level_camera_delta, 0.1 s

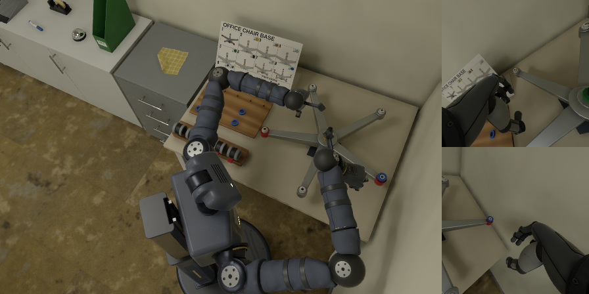R 314 1201 478, 0 100 0, 100 0 -5, 35, tips 15 22 124, 24 72 126, 7 72 126, -10 40 66, -21 39 60. L 205 1331 869, 1 100 0, -37 0 -93, 28, tips 16 -17 107, 16 -76 108, 6 -43 74, -10 -40 66, -21 -39 60. Base. Camera 2300, -9 88 46, 99 11 0

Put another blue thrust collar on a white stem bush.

R500500500500500500499t500499500m500500500r500500500l500500500 L448512538500484501501t499501500i500499500m500500500r500500500l501500499 B500500500
